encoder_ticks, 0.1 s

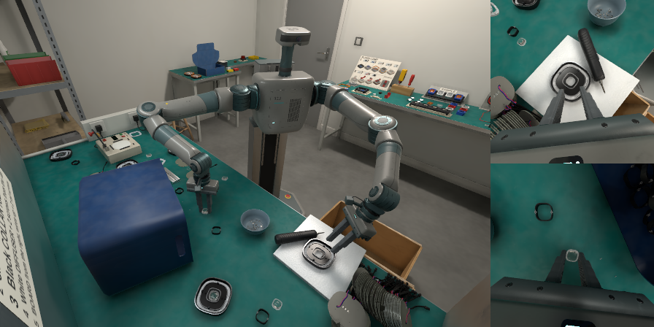R joints 81 82 -102 121 -103 73 65, 426 -475 22, 0 0 -100, -40 -92 0, 30. L joints 89 7 -110 48 129 -64 109, 757 -32 75, -8 -43 -90, -98 19 0, 39. Torso joints 645. Base. Camera 1222 -497 825, -80 20 -57, 23 97 2
2974,2980,884,3427,881,2877,2788,30,3065,2127,792,2588,3514,1320,3285,39,645,0,0,2048

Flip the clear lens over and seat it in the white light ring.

3018,2997,926,3461,933,2939,2791,29,3055,2224,847,2741,3561,1363,3272,52,645,0,0,2048
